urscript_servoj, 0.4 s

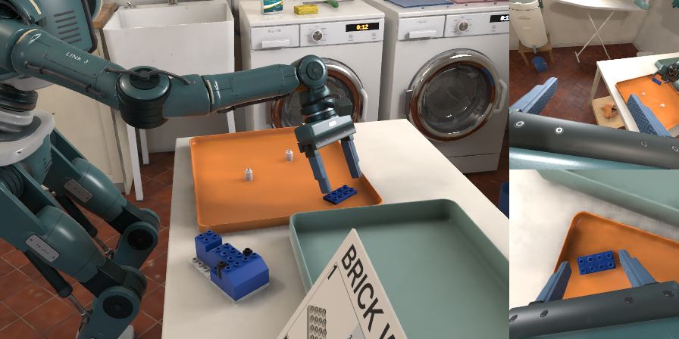R joints 68 23 -63 51 -142 84 75, 663 -304 42, 27 -34 -90, -78 -63 1, 76. L joints 5 97 25 131 -93 54 30, 441 282 379, 82 -29 -50, -35 -93 -4, 110. Torso joints 341. Base. Camera 494 -1158 510, 1 89 -46, 100 -3 -5
servoj([1.1831, 0.4011, -1.0917, 0.8925, -2.4830, 1.4676, 1.3117]) # right
rq_move(80) # right
servoj([0.0938, 1.6912, 0.4396, 2.2915, -1.6233, 0.9435, 0.5237]) # left
rq_move(0) # left
set_torso([0.341])
set_base([0.000, 0.000, 0.0000])

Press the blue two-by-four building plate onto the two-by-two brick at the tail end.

servoj([1.1560, 0.3821, -1.1088, 0.8504, -2.5006, 1.4126, 1.3149]) # right
servoj([0.0927, 1.6923, 0.4393, 2.2910, -1.6234, 0.9422, 0.5238]) # left
set_base([0.000, 0.000, 0.0001])
